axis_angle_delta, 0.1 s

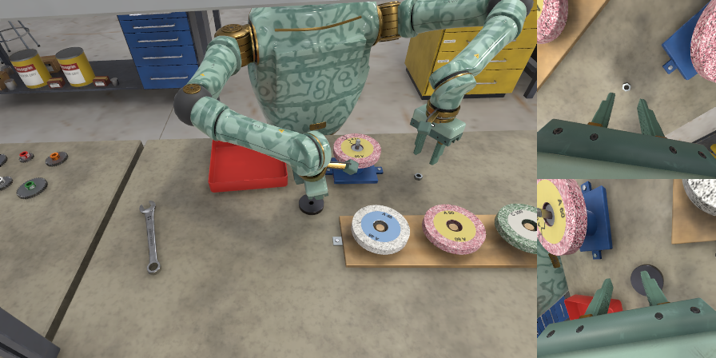R 483 -119 61, -38 26 -89, 91 -10 -41, 50. L 482 179 87, 0 0 -100, -94 -33 -1, 40. Base. Camera 1037 -335 678, -70 12 -71, 22 97 -6

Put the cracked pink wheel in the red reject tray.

right position: -0.3 0.6 0.3; rotation: 0.39 0.78 -0.49 9.3
left position: 0.0 0.0 0.0; rotation: 0.71 -0.58 0.40 0.1
base: 0.0 0.0 0.0
